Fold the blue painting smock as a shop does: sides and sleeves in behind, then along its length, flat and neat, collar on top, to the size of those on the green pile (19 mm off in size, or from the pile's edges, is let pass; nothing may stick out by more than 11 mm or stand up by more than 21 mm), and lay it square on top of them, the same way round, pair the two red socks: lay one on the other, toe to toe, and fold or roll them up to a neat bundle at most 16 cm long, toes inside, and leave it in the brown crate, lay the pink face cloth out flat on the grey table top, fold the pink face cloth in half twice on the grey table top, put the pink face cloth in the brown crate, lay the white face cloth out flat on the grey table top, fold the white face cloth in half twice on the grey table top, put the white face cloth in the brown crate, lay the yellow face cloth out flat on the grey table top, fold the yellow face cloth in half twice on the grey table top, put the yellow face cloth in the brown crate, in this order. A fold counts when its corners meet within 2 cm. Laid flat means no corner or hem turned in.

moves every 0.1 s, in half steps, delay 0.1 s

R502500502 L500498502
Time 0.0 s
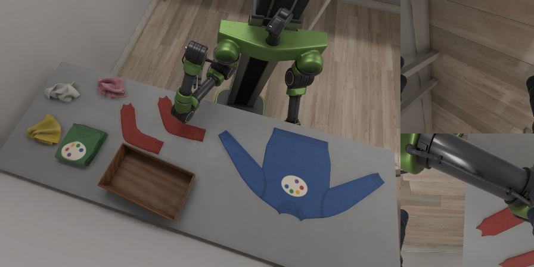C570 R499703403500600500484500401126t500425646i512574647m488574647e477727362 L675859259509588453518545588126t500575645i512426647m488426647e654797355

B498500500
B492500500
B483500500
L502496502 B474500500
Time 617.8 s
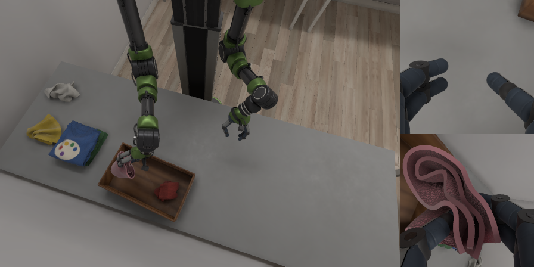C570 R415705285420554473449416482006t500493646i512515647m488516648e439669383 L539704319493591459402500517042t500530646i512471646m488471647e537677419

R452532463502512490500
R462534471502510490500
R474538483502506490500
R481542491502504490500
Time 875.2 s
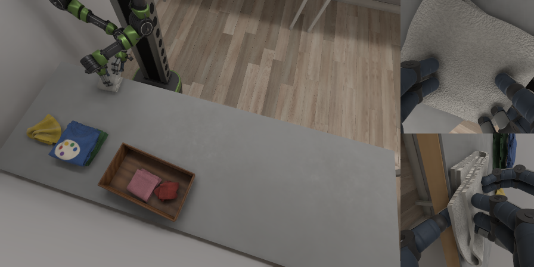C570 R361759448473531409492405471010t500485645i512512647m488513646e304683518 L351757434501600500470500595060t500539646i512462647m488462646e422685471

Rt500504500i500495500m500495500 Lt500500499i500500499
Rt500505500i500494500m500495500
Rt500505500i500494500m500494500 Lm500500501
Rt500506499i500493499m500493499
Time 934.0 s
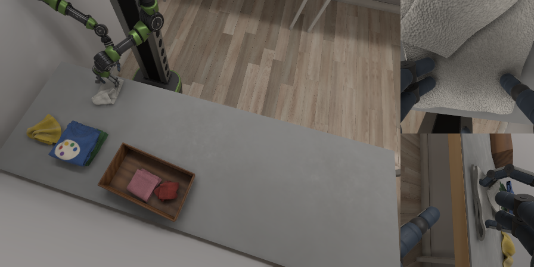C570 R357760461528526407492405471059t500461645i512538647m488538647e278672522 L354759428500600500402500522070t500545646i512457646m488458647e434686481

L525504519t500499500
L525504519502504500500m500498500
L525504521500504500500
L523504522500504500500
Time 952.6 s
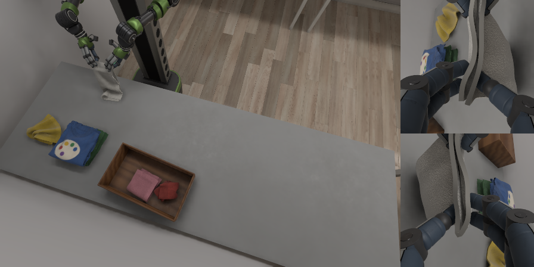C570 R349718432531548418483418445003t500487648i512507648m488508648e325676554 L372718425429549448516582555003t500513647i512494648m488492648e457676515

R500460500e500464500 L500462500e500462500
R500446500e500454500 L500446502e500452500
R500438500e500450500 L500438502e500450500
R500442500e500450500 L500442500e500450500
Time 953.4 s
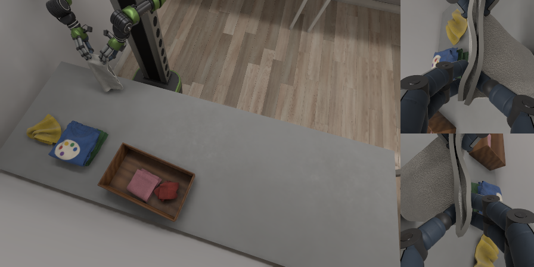C570 R349702431531548418483418445003t500487648i512507648m488507648e325662553 L372702425429549448516582555003t500513647i512494648m488492648e457662515

R502450500e500450500 L500452500e500450500
R502458500e500450500 L500458500e500450500
R500472500e500460500 L500472500e500458500
hold
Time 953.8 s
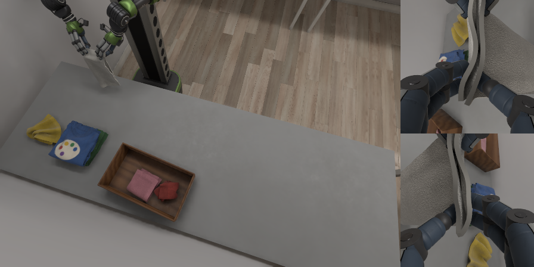C570 R349692431531548418483418445003t500487648i512507648m488508648e325651553 L372693425429549448516582555003t500513647i512494648m488491648e457651515

hold
hold
hold
hold
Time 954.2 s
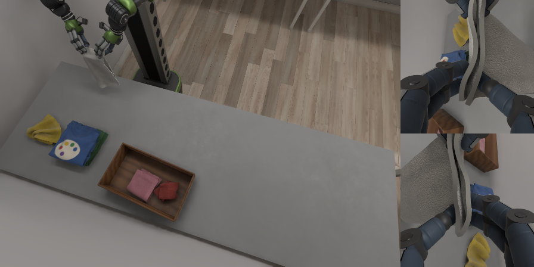C570 R349692431531548418484418445003t500487648i512507648m488508648e325650553 L372692425429549448516582555003t500513647i512494648m488491648e457650515

hold
hold
hold
hold
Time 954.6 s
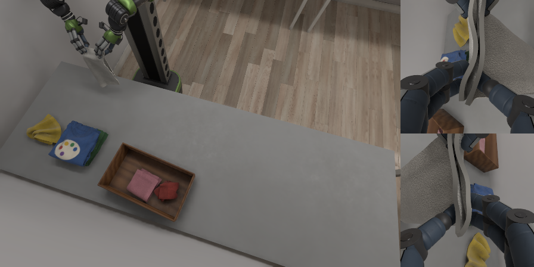C570 R349692431531548418484418445003t500487648i512507648m488508648e325650553 L372692425429549448516582555003t500513647i512494648m488491648e457650515

hold
hold
hold
R501508506502500500500 L503508505502500498500
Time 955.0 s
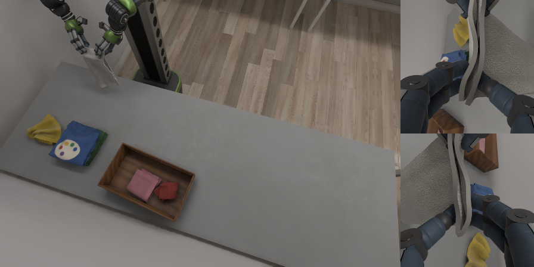C570 R349692431531548418484418445003t500487648i512507648m488508648e325650553 L372692425429549448516582555003t500513647i512494648m488491648e457650515

R503516509504500499500 L505514509504500499500
R504520513506500499500 L504520513504500499500
R504520513 L504520513504500499500
R504522513506498499500 L504522513504500499500
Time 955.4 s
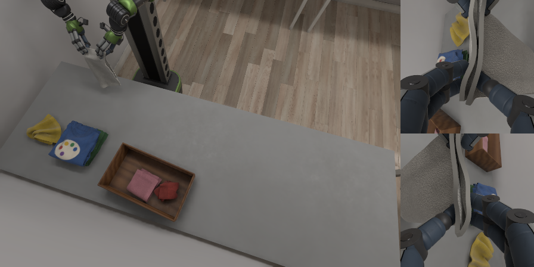C570 R350694433531550419483419443003t500487648i512507648m488508648e324649554 L372694426430550449517581557003t500513647i512494648m488492648e458649515

R502522511 L502522511506500499500
R500522500504500499500 L500522502506500499500
R496520489504500499500 L498520489504500499500
R495520481504500499500 L495520483504500499500
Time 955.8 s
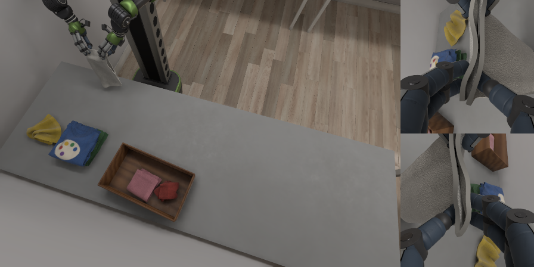C570 R350698434532552421483421441003t500487648i512507648m488508648e325649554 L373698428430552451517579559003t500513647i512494648m488492648e458649515

R494520479504500499500 L494520479504500499500
R494520479504500499500 L494520479504500499500
R494520479504500499500 L494520479504500499500
R492522476504500499500 L492522476
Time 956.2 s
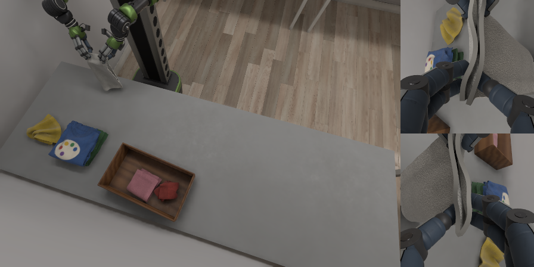C570 R349702431532554422483423439003t500487648i512507648m488508648e326652549 L371702424430554452518577561003t500513647i512494648m488492648e454652512

R491522470 L491522470502500498500
R490524466504500499500 L490524466503500496500
R490524464 L490524464505500497500
R488524465504500499500 L490524464
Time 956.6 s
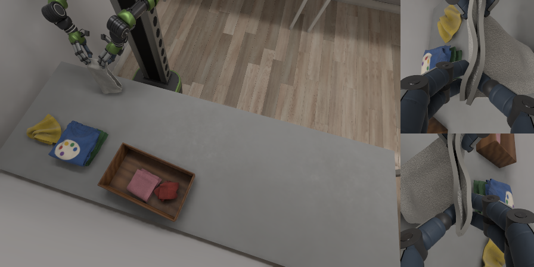C570 R348706426533555423482424437003t500487648i512507648m488508648e327654543 L370706419431555453518576562003t500513647i512494648m488492648e450654507

R488524465 L490524466504500499500
R490526466504500499500 L490526466
R490528466 L490528466504500499500
R489528468504502499500 L492530466
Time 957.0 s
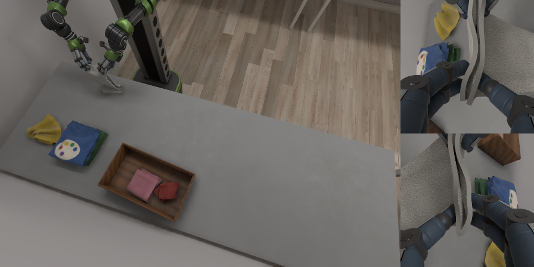C570 R346711419534557425482426436003t500487648i512507648m488508648e328657535 L368711412431557455519574564003t500513647i512494648m488492648e445657501

R490528466 L490528466504500499500
R490528466504500501500 L489528468
R491528468504500501500 L491526470504500499500
R494518479 L494518479
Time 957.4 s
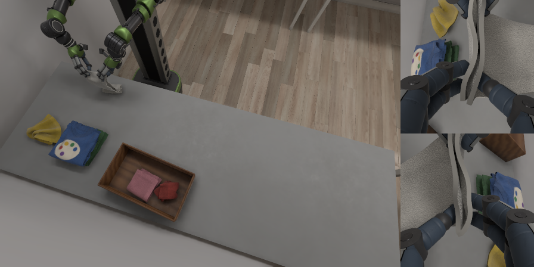C570 R343717412533558426481427434003t500487648i512507648m488508648e328659526 L366717405432558456520573566003t500513647i512494648m488492648e440659493

hold
hold
hold
hold
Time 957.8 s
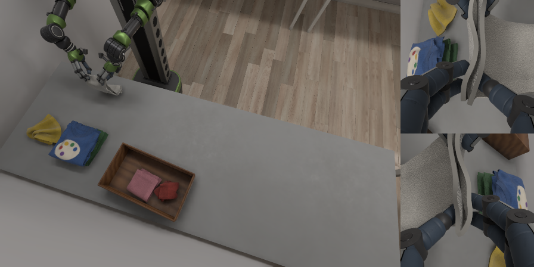C570 R343719410533559427481428433003t500487648i512507648m488508648e328659524 L365719403432559457520572567003t500513647i512494648m488492648e439659491

hold
hold
R500498502 L500500502
hold
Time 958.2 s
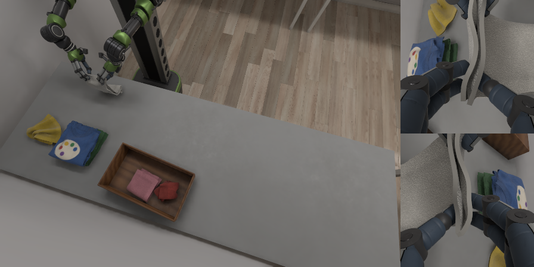C570 R343719410533559427481428433003t500487648i512507648m488508648e328659524 L365719403432559457520572567003t500513647i512494648m488492648e439659491

hold
hold
hold
R502500502
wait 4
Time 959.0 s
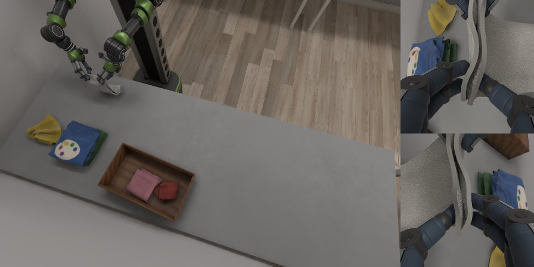C570 R343719410533559427481428433003t500487648i512507648m488508648e328659524 L365719403432559457520572567003t500513647i512494648m488492648e439659491

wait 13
R497508491502500498500 L497508491
R494518479 L494518479502500498500
R491526470504500499500 L491526470504500499500
R489528468504500499500 L490528466504500499500
R489528468504500499500 L491528468504500499500
